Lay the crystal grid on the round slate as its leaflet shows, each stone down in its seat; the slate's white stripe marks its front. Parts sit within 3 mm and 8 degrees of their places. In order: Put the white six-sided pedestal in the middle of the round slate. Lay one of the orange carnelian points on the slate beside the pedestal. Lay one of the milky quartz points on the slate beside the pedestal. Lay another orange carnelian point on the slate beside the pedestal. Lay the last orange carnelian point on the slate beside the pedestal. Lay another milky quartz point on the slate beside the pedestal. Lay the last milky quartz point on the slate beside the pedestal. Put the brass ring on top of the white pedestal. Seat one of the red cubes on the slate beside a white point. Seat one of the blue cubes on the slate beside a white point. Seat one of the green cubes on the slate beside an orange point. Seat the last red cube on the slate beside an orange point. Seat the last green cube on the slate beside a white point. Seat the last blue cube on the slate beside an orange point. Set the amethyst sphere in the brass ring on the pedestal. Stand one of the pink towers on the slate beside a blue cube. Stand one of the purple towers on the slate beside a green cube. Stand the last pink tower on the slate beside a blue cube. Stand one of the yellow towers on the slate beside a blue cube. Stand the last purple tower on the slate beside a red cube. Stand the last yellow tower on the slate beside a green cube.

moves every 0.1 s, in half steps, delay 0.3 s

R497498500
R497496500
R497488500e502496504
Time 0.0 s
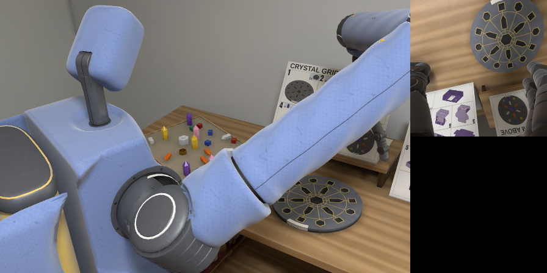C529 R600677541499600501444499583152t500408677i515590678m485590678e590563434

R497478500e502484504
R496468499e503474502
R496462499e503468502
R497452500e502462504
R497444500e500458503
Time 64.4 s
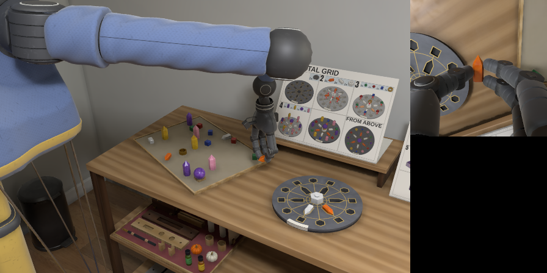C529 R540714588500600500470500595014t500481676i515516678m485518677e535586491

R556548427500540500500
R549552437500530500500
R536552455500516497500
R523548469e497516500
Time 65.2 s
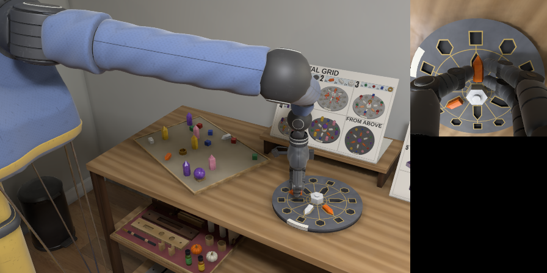C529 R562733562500600499520501598014t500481676i515516678m485518677e531592473

hold
hold
hold
R500500500502500501500
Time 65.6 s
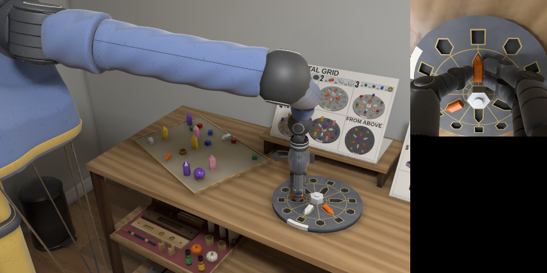C529 R562735561500600500520500598014t500481676i515516678m485518677e530593474

R503504500
R501508498
R497508500
R497504500
R497500500
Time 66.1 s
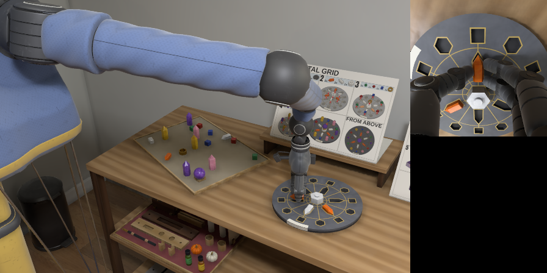C529 R563736561500600500520500598014t500481676i515516678m485518677e530593474

R497500500
hold
R497496500
hold
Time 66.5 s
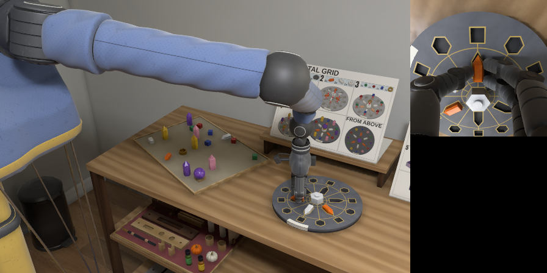C529 R563738561500600500520500598014t500481676i515516678m485518677e530594474

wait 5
Rt500503499i500497499m500498500
Rt500499500i500501500m500501500
Rt500498500i500502500m500502500
Rt500497500i500503500m500503500
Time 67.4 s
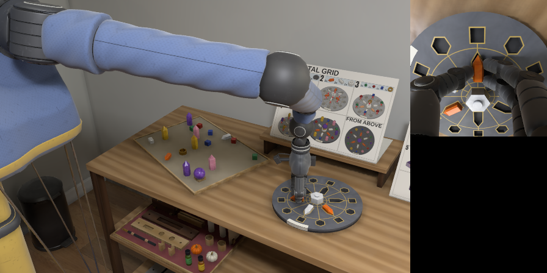C529 R563738561500600500520500598014t500481676i515516678m485518677e530594474

Rt500497500i500504500m500504500
Rt500497500i500504500m500503500
Rm500501500
hold
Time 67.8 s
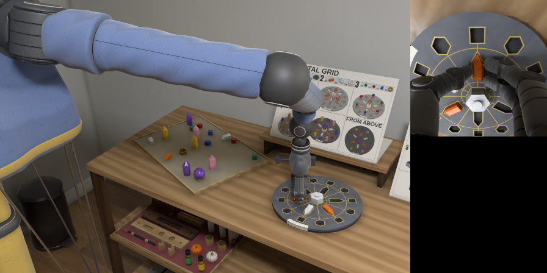C529 R563738561500600500520500598019t500478676i515518678m485521678e530594474

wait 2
R496496499
R496494499
Ri500503500
R497494500m500501500
Rt500499500
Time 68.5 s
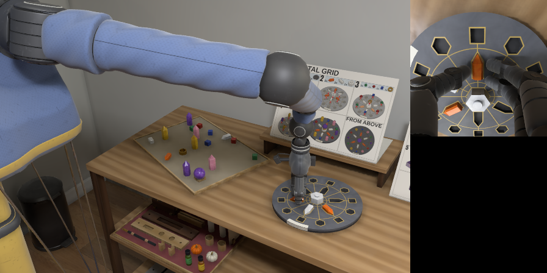C529 R563738561500600500520500598024t500476676i515521678m485523678e530594474

hold
Rm500501500
R498490499
R498482499t500499500i500501500m500502500
R492466504t500498500i500502500m500502500
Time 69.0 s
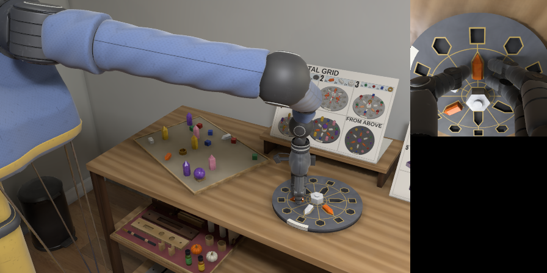C529 R563737561500600500520500598026t500475676i515524678m485523678e530594474

R483452510m500502500
R466440522500490500500
R447436538500474500500
R432442549499456502500
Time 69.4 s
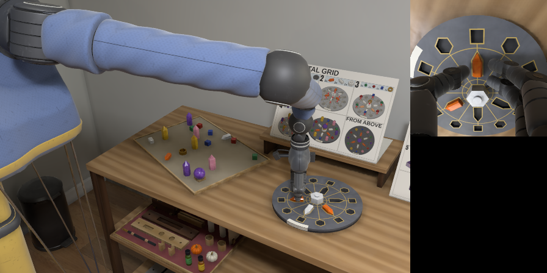C529 R562733562500600500520500598029t500474676i515525678m485525678e530593473

R425450554499438502500e510482530
R424462553499430502500e511484538
R429470549499428502500e510490540
R432478545499426502500e509496542
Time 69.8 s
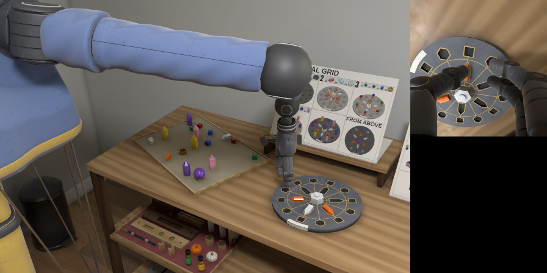C529 R551721570500600501496499600031t500473676i515526678m485526678e531589473

R437482545500426500500e509494542
R439488542500428500500
R440490540499428502500
R441494539499428502500
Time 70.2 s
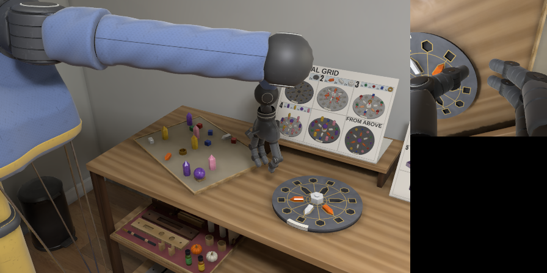C529 R536715580500600500445500584031t500473676i515526678m485526678e533586480

R444496538499428502500
R447498538499428502500e506498546
R447496538502428501500e504496545
R445498537502428501500e504494545
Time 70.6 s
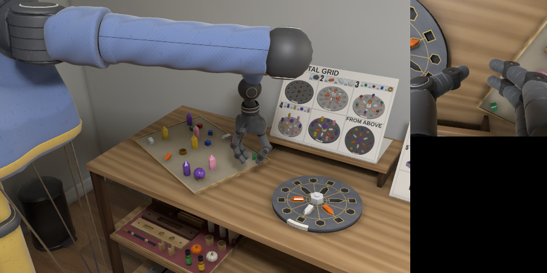C529 R524714589500600500410500544031t500473676i515526678m485526678e535585490

R447498535500428500500
R448498536500428500500
R448496536500426500500
R447496535499428502500
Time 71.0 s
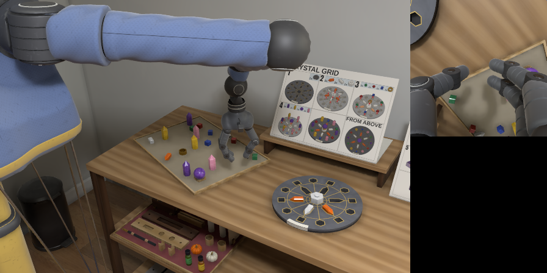C529 R514714597500600500400500492031t500473676i515526678m485526678e536584500

R445496537499428502500e500494554
R445496537500428500500e498490556
R444494538500428500500
R441494539500428500500
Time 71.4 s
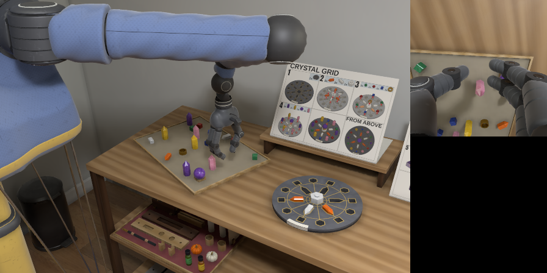C529 R503714605500600499419499442031t500473676i515526678m485526678e536584512

R443494537500428500500
R441494539499428502500e492494561
R442494542500428503500e489490566
R441496543502426501500
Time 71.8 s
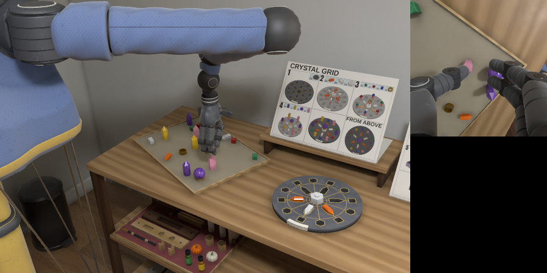C529 R491714613501600499460500408031t500473676i515526678m485526678e535583525

R438498541500426500500
R435500541500428500500
R434502546500428500500
R434508546500428500500e475502574
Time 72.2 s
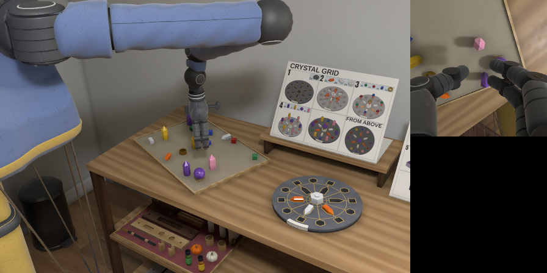C529 R479713622500600500513500401031t500473676i515526678m485526678e533581539

R430512548499428502500e469500582
R425520551499428502500e464508585
R422530555500428500500e460514588
R424538553502438501500
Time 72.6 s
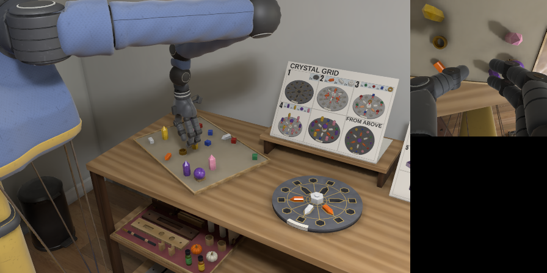C529 R466715632501600500562499422031t500473676i515526678m485526678e528581556

R430546548502456501500
R441548539500476500500
R458546526
R475538517503498500500
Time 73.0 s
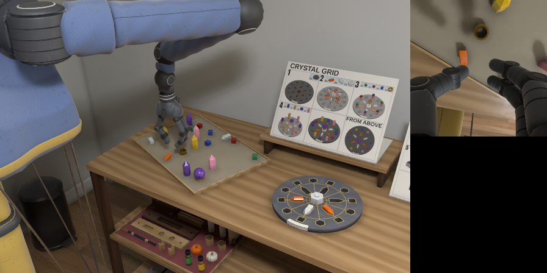C529 R450722643500600500591500459031t500473676i515526678m485526678e519583576

R488526506
R494512501
R496504499
hold
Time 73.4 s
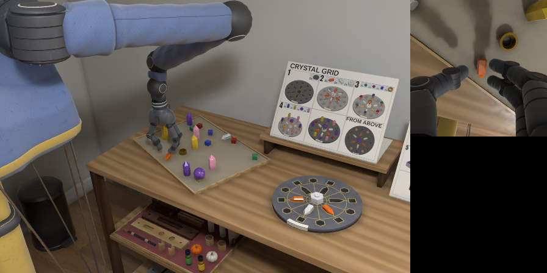C529 R443732648501600500594500466031t500473676i515526678m485526678e512591586

hold
hold
R500498497
R504502495
R506504495499502502500
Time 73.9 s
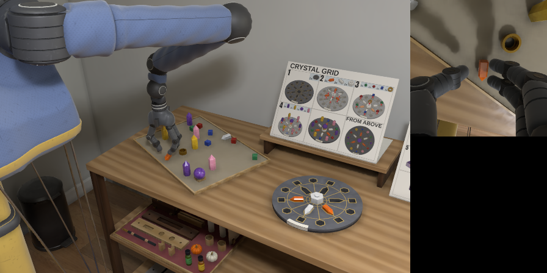C529 R442733648500600501594500466031t500473676i515526678m485526678e512593586

R505506496
R502506497
R501508496
R501508498
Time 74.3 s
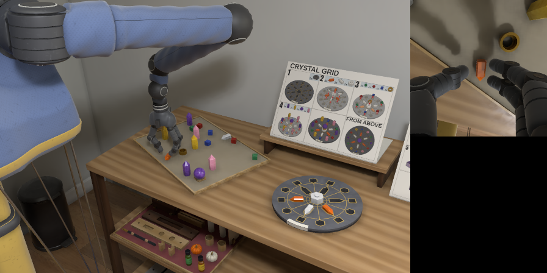C529 R444734648500600500594500466031t500473676i515526678m485526678e512593585

R499510502
R497510500
R496510499
R497508500
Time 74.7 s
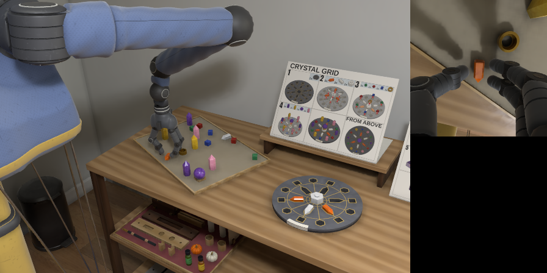C529 R444736647499600500594500465031t500473676i515526678m485526678e512595584

R497506500
R498504499
R497504498
R497502500
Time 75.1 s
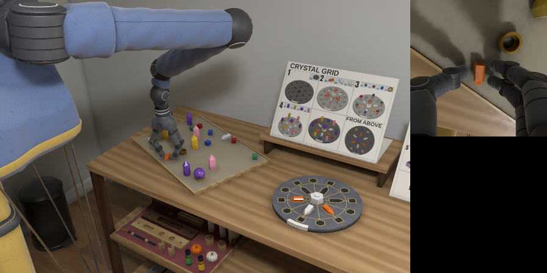C529 R444739647499600500594500465031t500473676i515526678m485526678e512596584

R497502500
R497498500
hold
hold
hold
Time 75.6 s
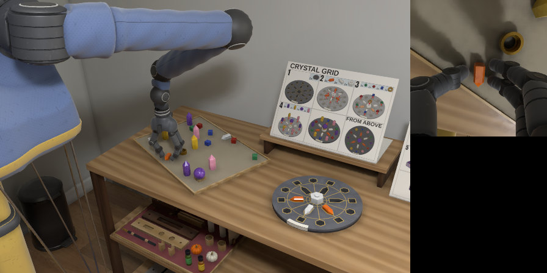C529 R444740647500600500594500465031t500473676i515526678m485526678e512597584

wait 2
R497496500
R497494500t500503500i500496500m500496500
Rt500504500i500495500m500495500
Rt500504500i500495500
Rt500504500i500495500m500495500
Rt500504500i500495500m500495500
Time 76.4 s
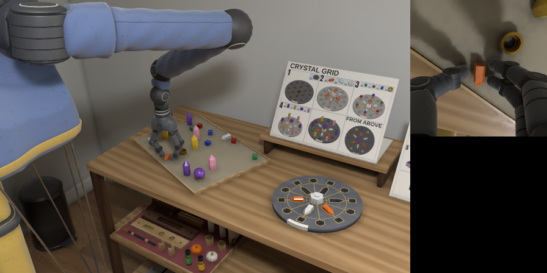C529 R444739647500600500594500465028t500474676i515525678m485524678e512597584

Rt500504500i500495500m500495500
Rt500504500i500495500m500495500
Rt500499500i500499500m500499500
Rt500503499i500497499m500498499
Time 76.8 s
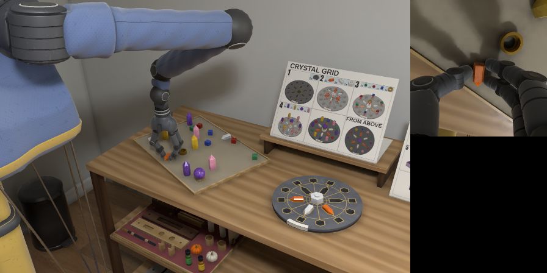C529 R444739647500600500594500465017t500479676i515519678m485519678e512597584

Rt500506498i500495498m500495498
Rt500509496i500494497m500494497
Rt500508497
Rt500509497i500493498m500494498
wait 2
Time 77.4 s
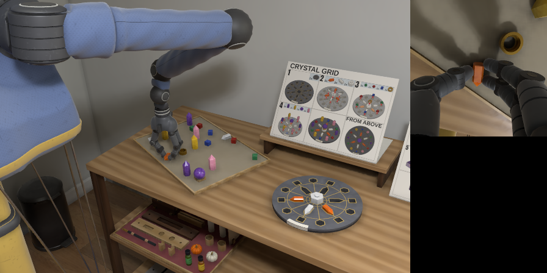C529 R444739647499600500594500465014t500480676i515517678m485517678e512597584

R498488499t500508497
R500478497
R508462493
R520450487498502499500
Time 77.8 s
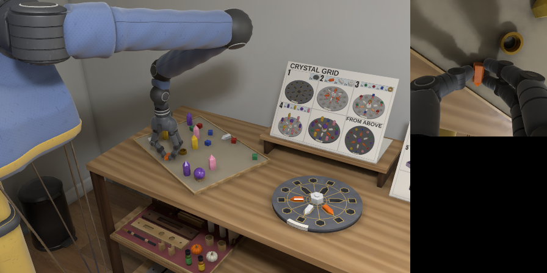C529 R444739647499600500594500465013t500481676i515517678m485517678e512597584

R541438478498510499500
R558436466500518500500
R574442457500532500500
R582448453498546499500
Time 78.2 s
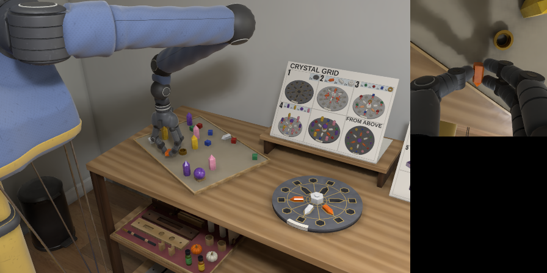C529 R446732646500600500594500465013t500481676i515517678m485517678e514592582

R587456453498556499500
R587462453500560500500e539474407
R588470451498564499500e536482405
R590476452498568499500e529492407
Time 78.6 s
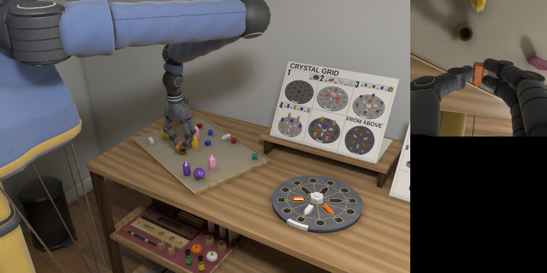C529 R462720637500600500583500445013t500481676i515517678m485517678e524584566

R590482452498570499500e526498405
R589490454498570499500e521500411
R585494456498570499500e516504417
R584496457500572497500e513504422
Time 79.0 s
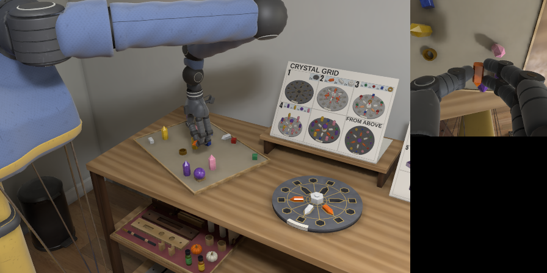C529 R481714627500600500549500413013t500481676i515517678m485517678e532580545

R581498458500572497500e510504426
R581498458501572498500
R580498459500570500500
R581498458498570499500
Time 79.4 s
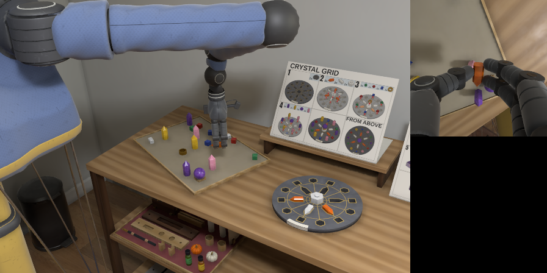C529 R500713617500600499499499400013t500481676i515517678m485517678e535580527

R579500457500570497500
R581498458500572497500e500504443
R582496456500572497500e499502444
R582496456501570498500e498504449
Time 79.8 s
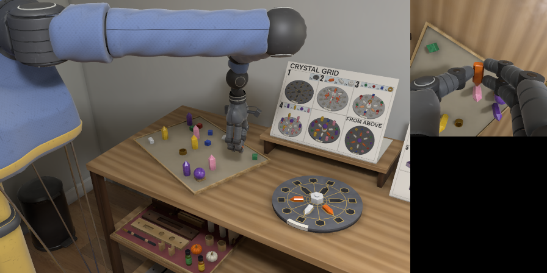C529 R518713608499600499448499414013t500481676i515517678m485517678e536581513

R580498455500570500500e497506453
R586498454498572499500
R586502454500572497500
R588508451500570497500
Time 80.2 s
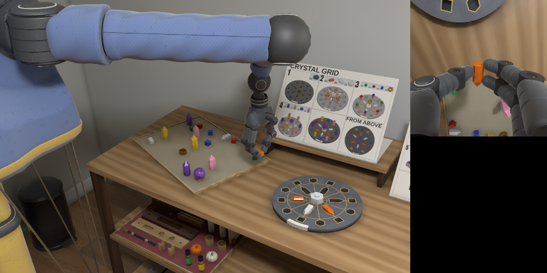C529 R534713600499600500415499447013t500481676i515517678m485517678e536582500

R588512451500568497500
R590520449500568497500e496516482
R587530450500564497500e496520489
R584538453501556498500e497526498
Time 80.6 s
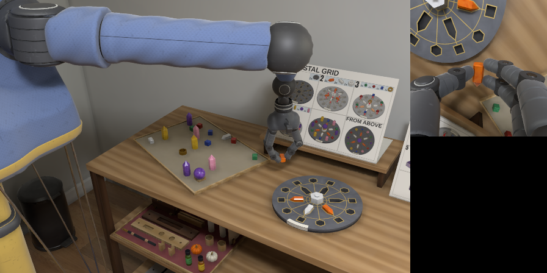C529 R556714588499600500400499504013t500481676i515517678m485517678e535584492

R573546455501542498500e498530506
R564548460500526497500
R546548472500512497500
R530544483
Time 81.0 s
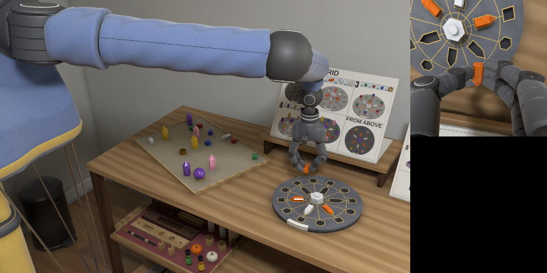C529 R575721578499600500413499549013t500481676i515517678m485517678e534587489

R513532490
R504518495
hold
hold
